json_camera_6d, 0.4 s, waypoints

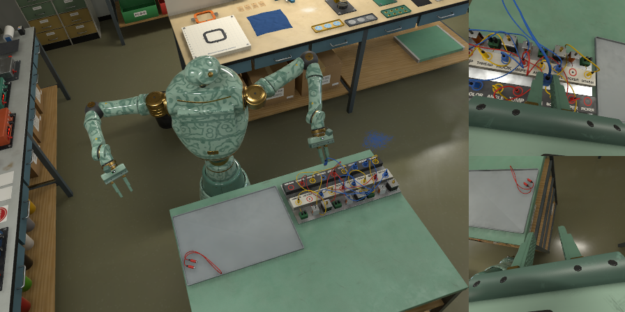R -496 164 1749, 48 86 15, -81 50 -31, 40. L 431 20 1821, 24 97 9, -96 25 -9, 14. Base. Camera 1640, -9 -64 -77
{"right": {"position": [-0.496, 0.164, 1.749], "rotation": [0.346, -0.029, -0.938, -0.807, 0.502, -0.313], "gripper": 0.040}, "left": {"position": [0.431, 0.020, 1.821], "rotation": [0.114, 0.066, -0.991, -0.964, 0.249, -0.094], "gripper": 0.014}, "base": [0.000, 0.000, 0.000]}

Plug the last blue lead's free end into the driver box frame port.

{"right": {"position": [-0.495, 0.164, 1.749], "rotation": [0.346, -0.030, -0.938, -0.807, 0.500, -0.314], "gripper": 0.040}, "left": {"position": [0.432, 0.021, 1.821], "rotation": [0.114, 0.067, -0.991, -0.964, 0.249, -0.094], "gripper": 0.000}, "base": [0.004, -0.009, 0.037]}
